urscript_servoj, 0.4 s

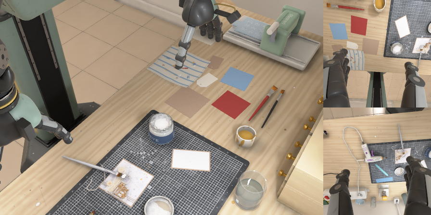R joints -31 136 27 95 -72 36 34, 522 -423 266, 0 0 -100, 0 100 0, 126, tips 0 -75 145, 23 74 147, 0 74 147, -23 74 147. L joints 127 6 -124 79 -68 41 -110, 587 47 255, 0 0 -100, 0 -100 0, 126, tips 0 76 145, 23 -74 147, 0 -74 147, -23 -74 147. Torso joints 654. Camera 918 -558 772, -40 55 -74, 81 59 0
servoj([-0.5479, 2.3652, 0.4702, 1.6551, -1.2612, 0.6313, 0.5897]) # right
rq_move(0) # right
set_thumb([0.000, -0.075, 0.145]) # right
set_index([0.023, 0.074, 0.147]) # right
set_middle([0.000, 0.074, 0.147]) # right
set_ring([-0.023, 0.074, 0.147]) # right
servoj([2.2150, 0.1044, -2.1592, 1.3827, -1.1954, 0.7184, -1.9185]) # left
rq_move(0) # left
set_thumb([0.000, 0.076, 0.145]) # left
set_index([0.023, -0.074, 0.147]) # left
set_middle([0.000, -0.074, 0.147]) # left
set_ring([-0.023, -0.074, 0.147]) # left
set_torso([0.654])

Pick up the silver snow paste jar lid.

servoj([-0.5336, 2.3777, 0.4686, 1.6452, -1.2738, 0.6507, 0.5803]) # right
servoj([2.2331, 0.0989, -2.1617, 1.3733, -1.2042, 0.7403, -1.9280]) # left
set_torso([0.617])
